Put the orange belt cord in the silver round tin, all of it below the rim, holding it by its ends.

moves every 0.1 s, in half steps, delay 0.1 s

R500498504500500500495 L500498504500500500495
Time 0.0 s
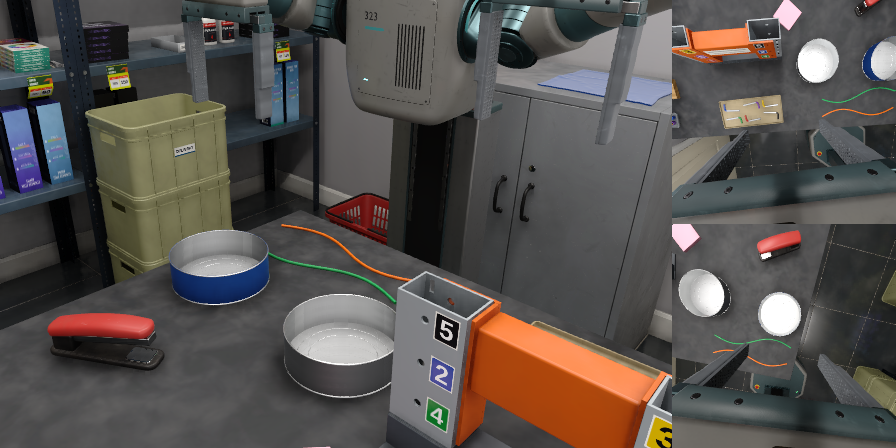C525 R463556470500600500422500563128e421502543 L558545411500600500422500563128e631495452

R503504505500504500500 L497504508500494500500
R508512512499512503483 L492514515497486499487
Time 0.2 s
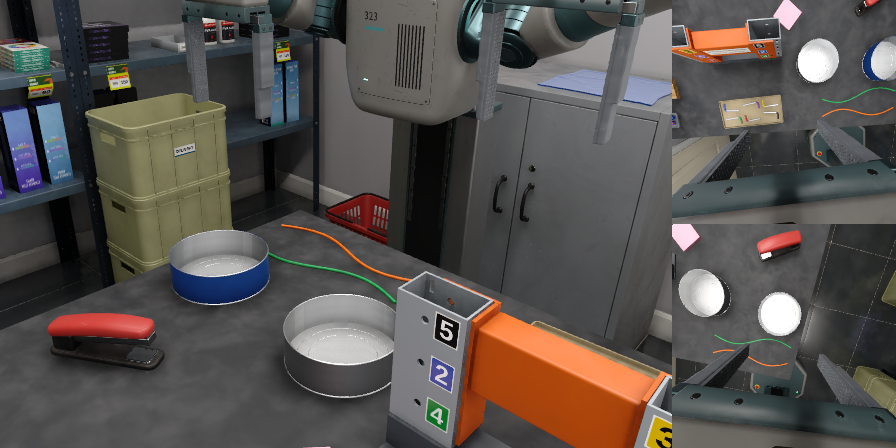C525 R463556470500600500422500563123e421502543 L558545411500600500422500563123e631495452

R516526521498524505500 L482532528496472500500
R525540530497536508483 L474550543493456499483
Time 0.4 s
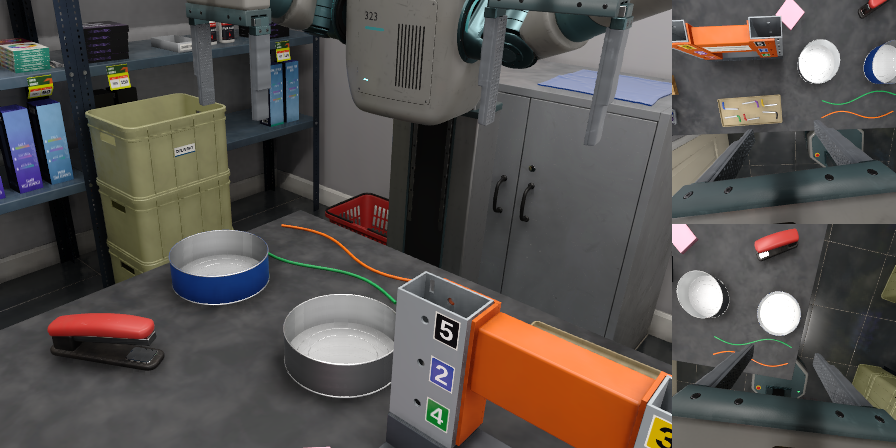C525 R463558470499600500425499566109e421502543 L558547412500600499419501559109e631495452

R534554539496548511500 L465568558491440500500
R540566548497558512483 L459582568488430499483e489520485
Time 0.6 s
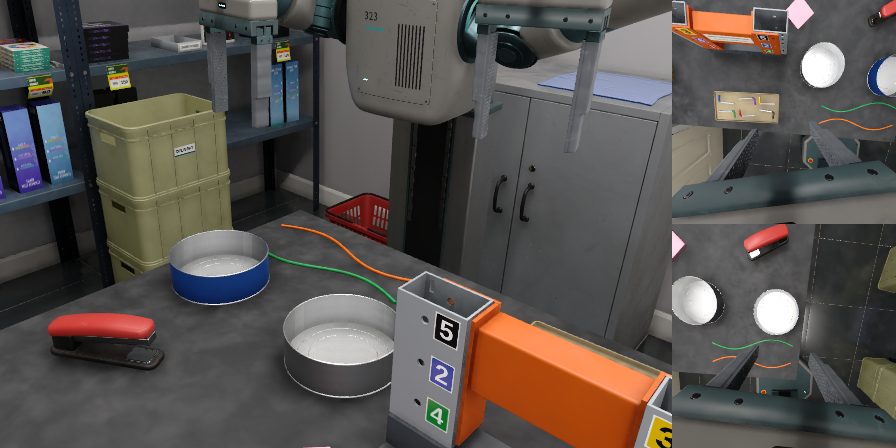C525 R466561473496600499434498575092e421503544 L555552416501600497411502546093e632496452

R543572550497564512500 L455590574489424501500
R546574551497566512484 L455592574489422501484e467522476
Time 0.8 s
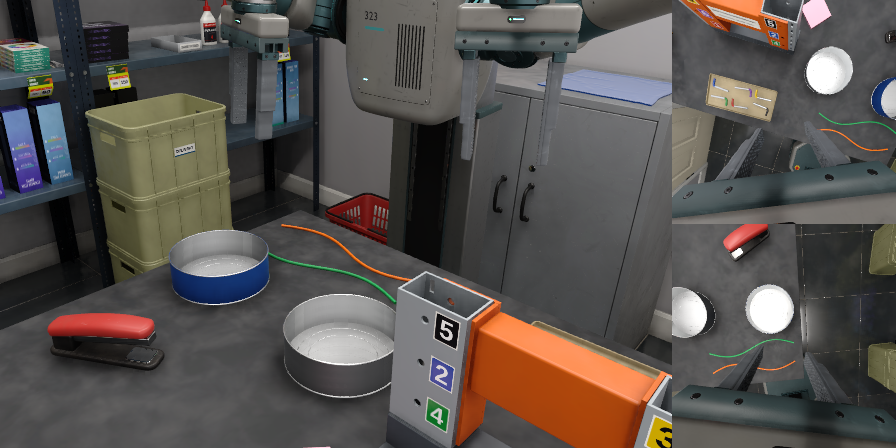C525 R470568477492600499449496586075e421503544 L551560422503600493403504525076e631497451

R544572552497566512500 L455592574489420501500e454518473
R545572554497566512483 L456592576489420501483
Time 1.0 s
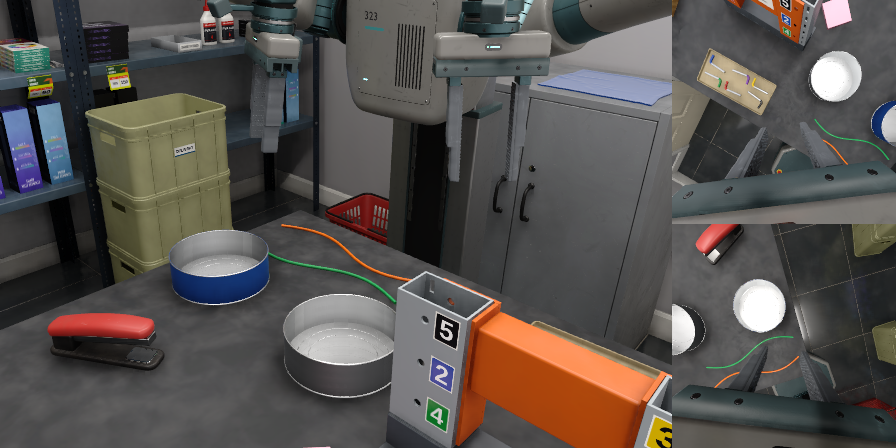C525 R474575481488599500468496595060e422503542 L547568428505599491400505501060e629498449

R545572554497566512500 L454592577489420501500
R548574555495566513486 L455592578489420501486
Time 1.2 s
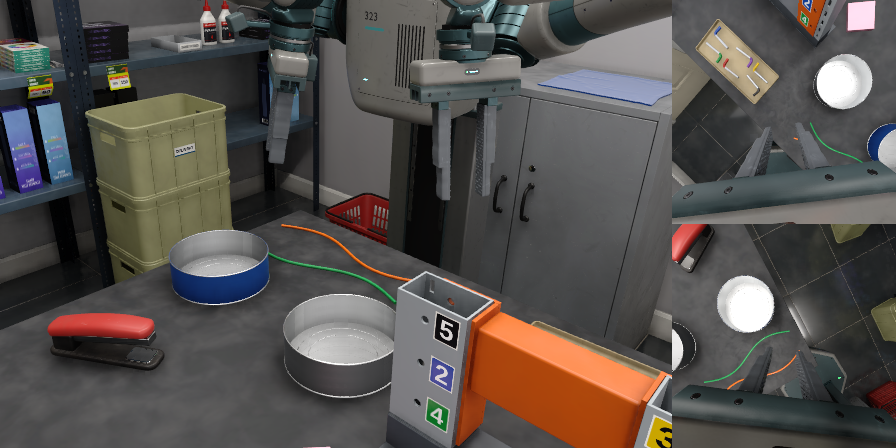C525 R478581486484599502488496599043e424504540 L543577435508599489403505476043e624500446

R545574554495564513500e538514463 L456592576489422501500
R543574550497560512493e538518463 L460592571489426501493
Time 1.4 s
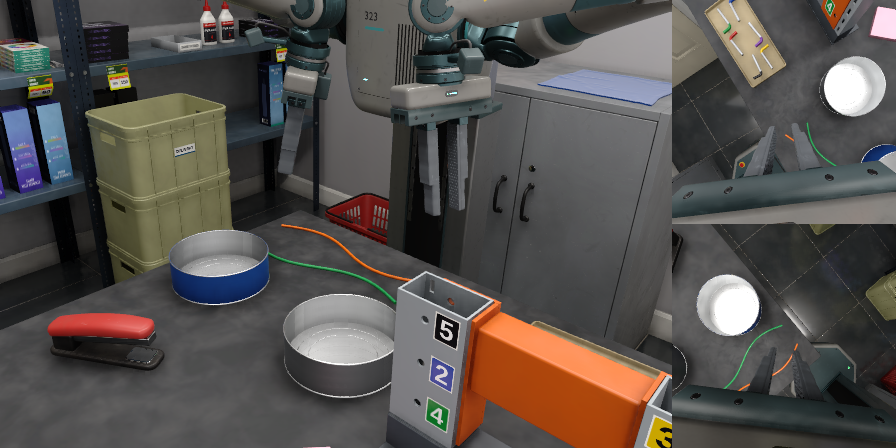C525 R482588491480598505508497600029e427505537 L539585442511599487412504453029e616499444

R536576543498550510500 L466594560492438502500
R529582533499538507500 L475594545494454501500e427548472
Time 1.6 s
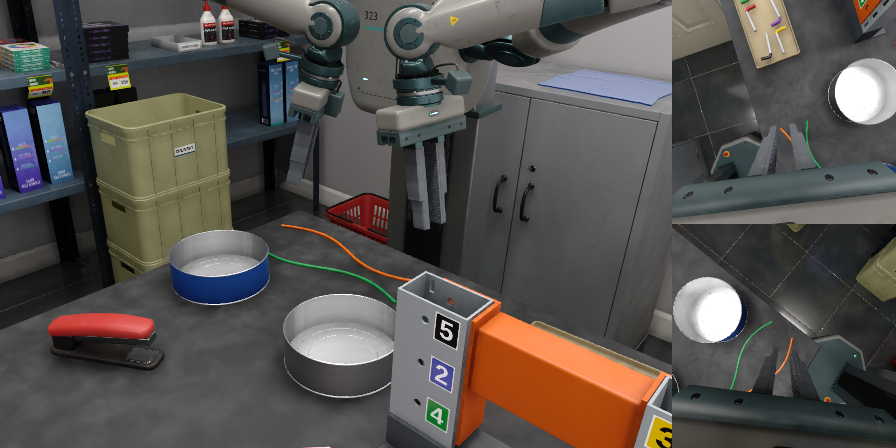C525 R486595495477597508526499596022e430506534 L536594447514598486425502434022e607499441

R516582521497524504500 L485590529496470502500e451566474
R510578511498512501500 L492582517
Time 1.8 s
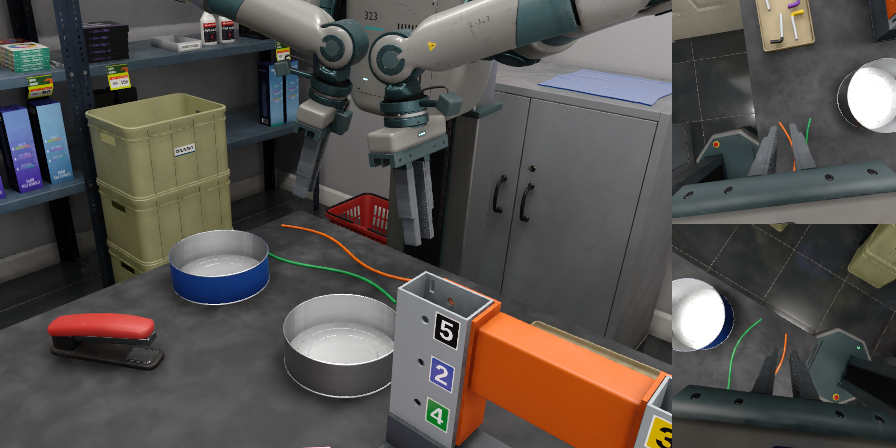C525 R488603497476597510537500593022e433509530 L534602451516598487434501425022e599502439

R503566505 L497566508
R502548504 L500546504e495544489
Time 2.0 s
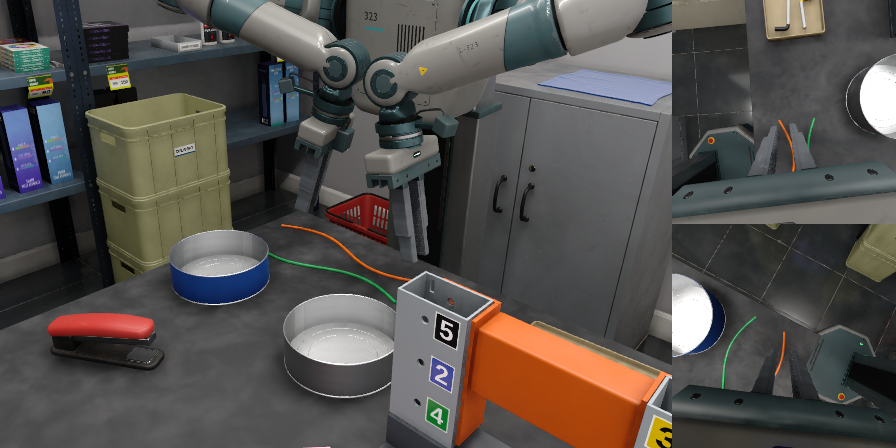C525 R489610498476597510540500592022e434514529 L533610452517598487437500422022e596508437

R499528503 L499526503e497536493
L499512503
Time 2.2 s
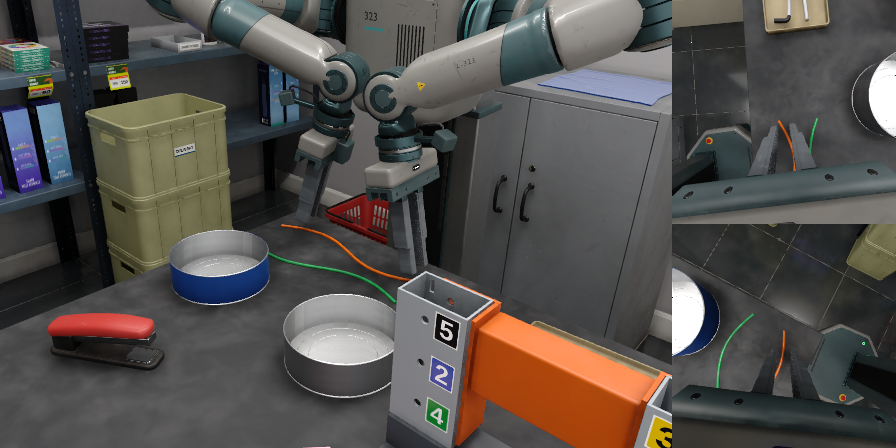C525 R489614498476597510540500592022e434518528 L533614452516598487437500422022e595512436

hold
hold
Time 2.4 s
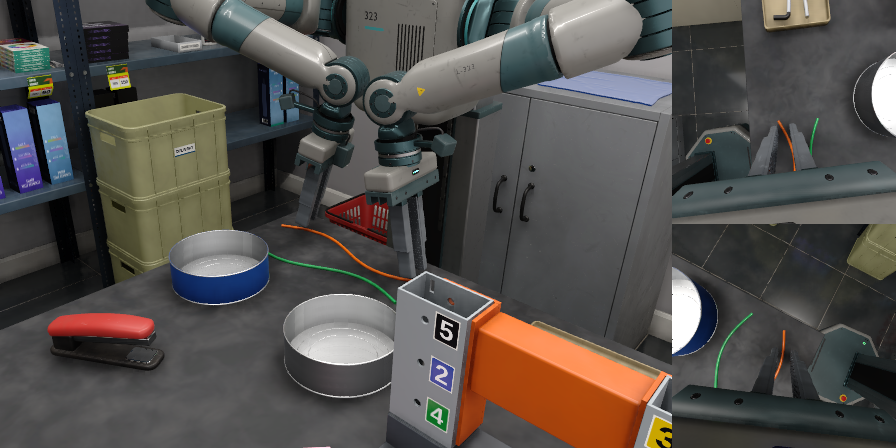C525 R489615498476597510540500592022e434519527 L533615452516598487437500422022e595514435

hold
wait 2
L499496503
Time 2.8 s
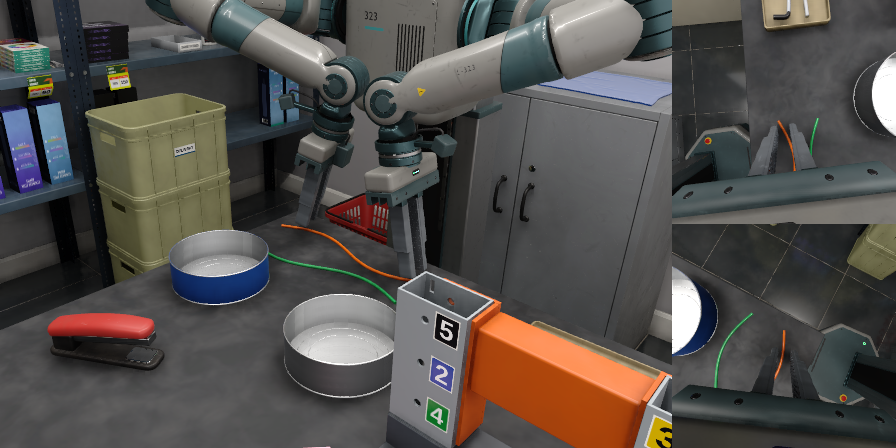C525 R489615498477597510540500592022e434519528 L533615452516598487437500422022e595515435

R500496504 L500494504
hold
hold
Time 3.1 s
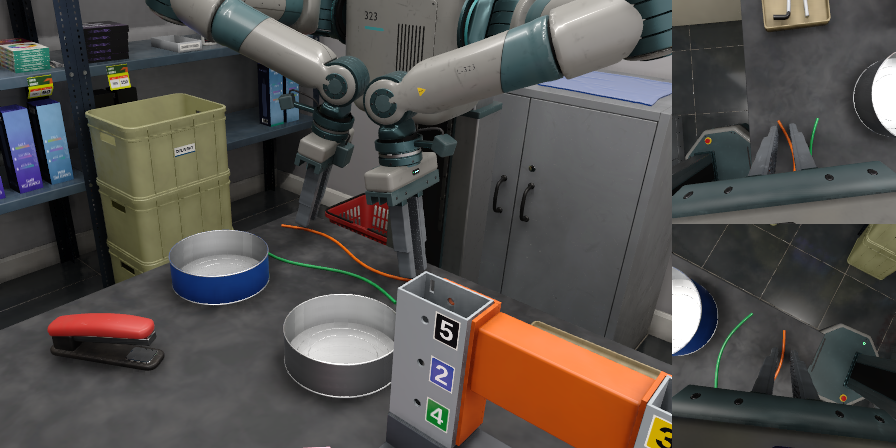C525 R489615498477597510540500592022e434519528 L533615452516598487437500422022e595514435

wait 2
R496500502500498500500 L497500504
R493502503500496500500 L494502505500498500500
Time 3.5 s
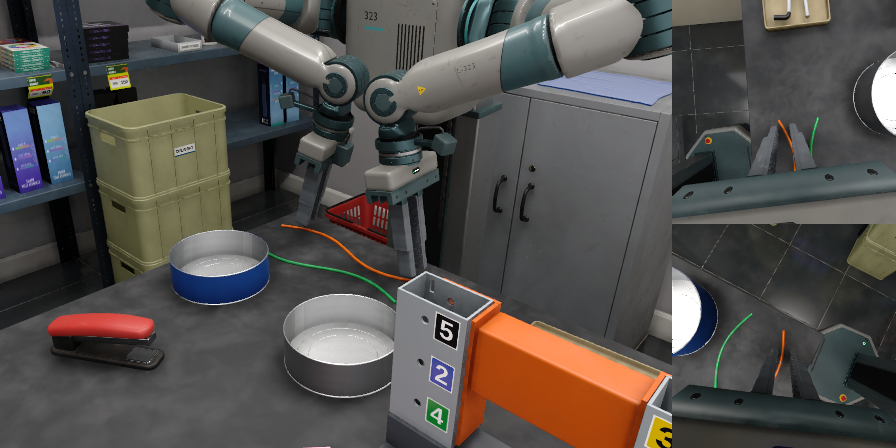C525 R489615498477597510540500592022e434519528 L533615453516598487437500422022e595514435

R490504502500496500500 L490504507
R491506504500496500500 L490504507
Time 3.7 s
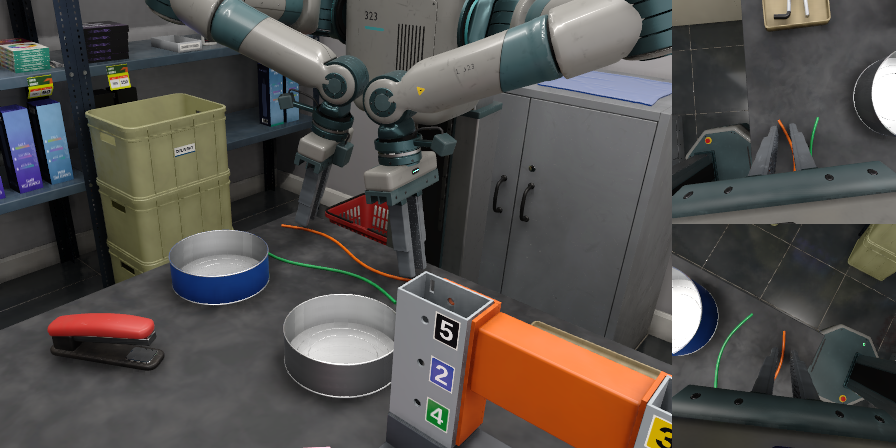C525 R488615498476597510539500592022e434519528 L533615453516598487437500422022e595515435

R495508503 L494506505
R499510503500498500500 L497510504
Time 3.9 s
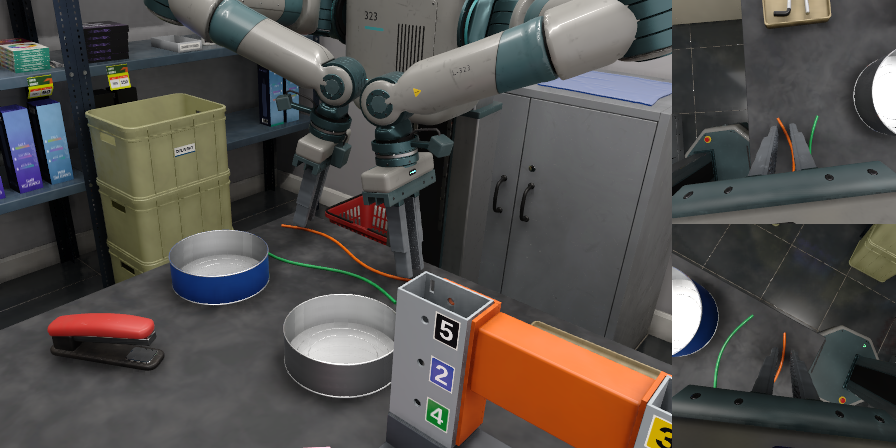C525 R487615498476597510538500592022e433519528 L532616453516598487438500422022e593515435

R501512502 L500512504
R499512503 L502512504
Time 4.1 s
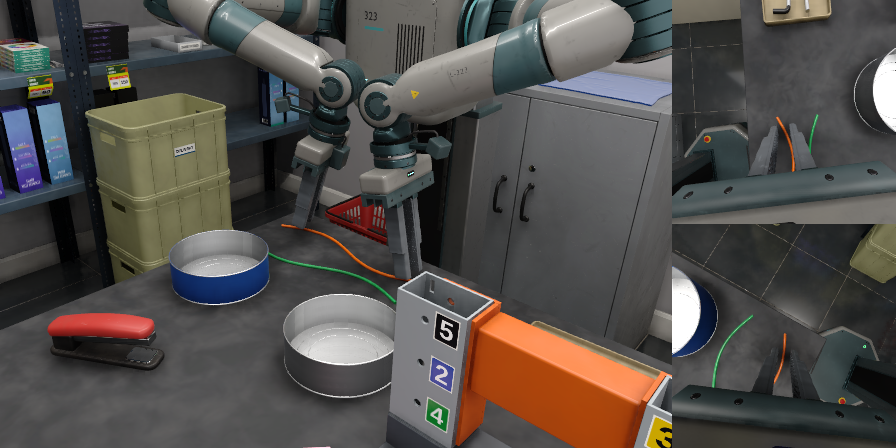C525 R487616498476597510537500593022e433520528 L531617453516598487438500422022e593515435

R499512503 L499510503
R499512503 L499512503
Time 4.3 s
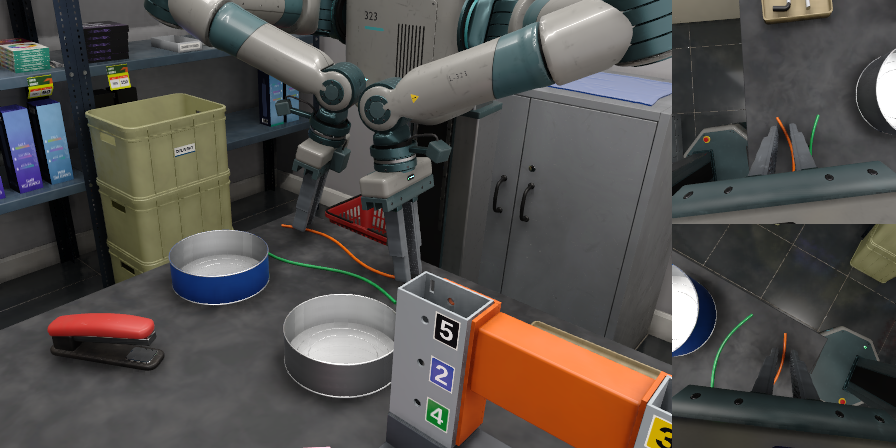C525 R487618498476597510537500593022e433521528 L532618453516598487438500422022e593516435

R499512503 L499512503
R499512503 L501512502e496520497
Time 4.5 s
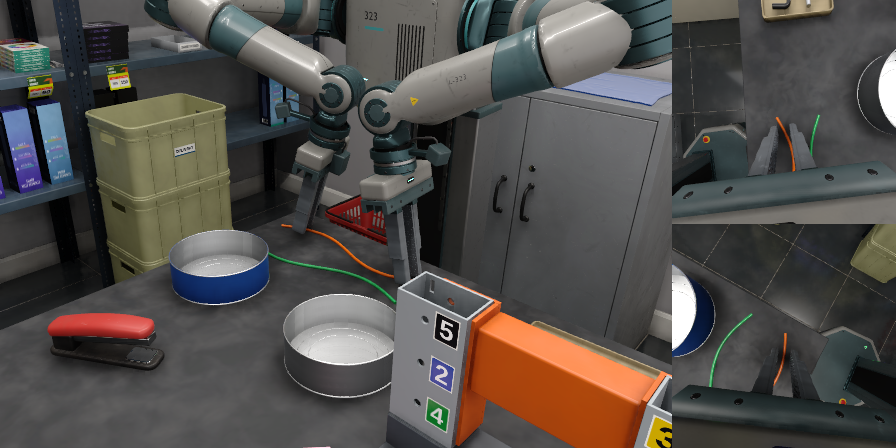C525 R487619498476597510537500593022e433521528 L531619453516598487438500422022e592517435

R499498503 L501498502e500502500
hold
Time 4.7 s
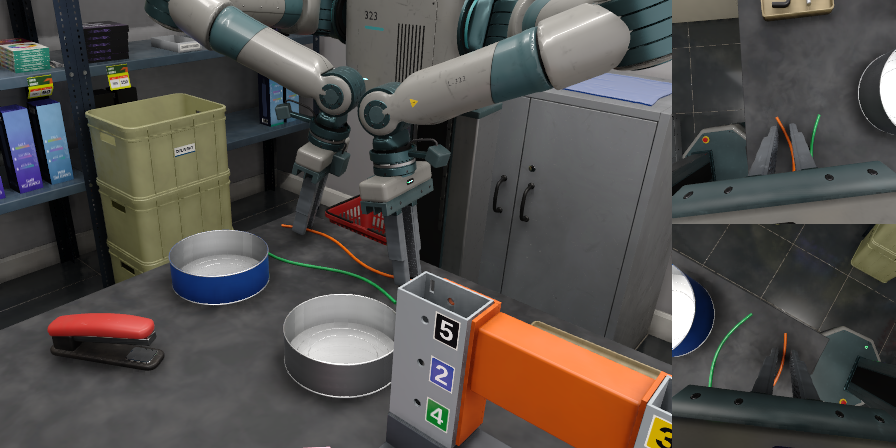C525 R487619498476597510537500593022e433522528 L531619453516598487438500422022e592518435

hold
hold
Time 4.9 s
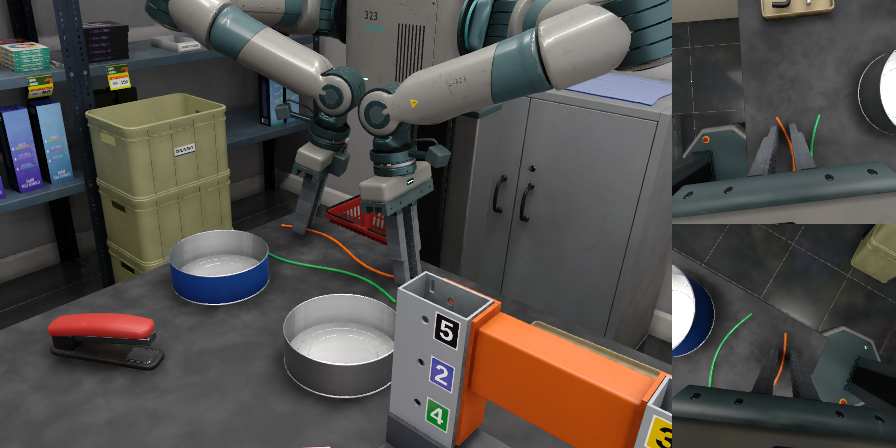C525 R487619498476597510537500593021e433522528 L531619453516598487438500422022e592517435

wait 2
R501498502500500500478 L501498502499498498478
L500498500
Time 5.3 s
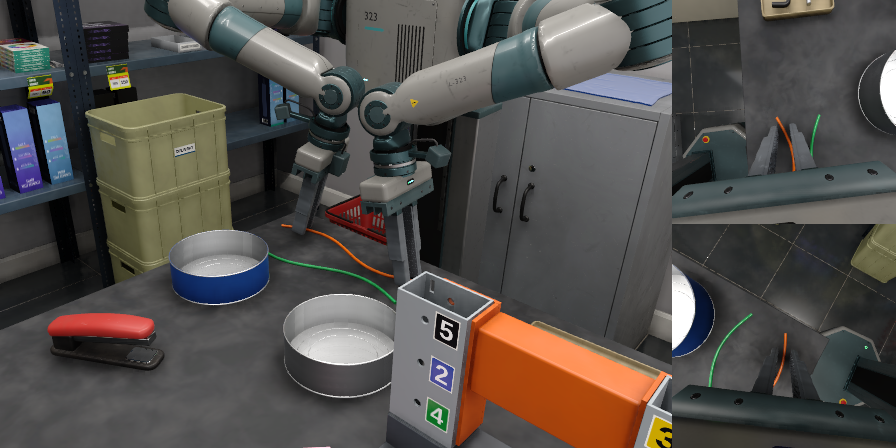C525 R487619498476597510537500593022e433522528 L531619453516598487438500422022e592517435

hold
R501498502498500501500
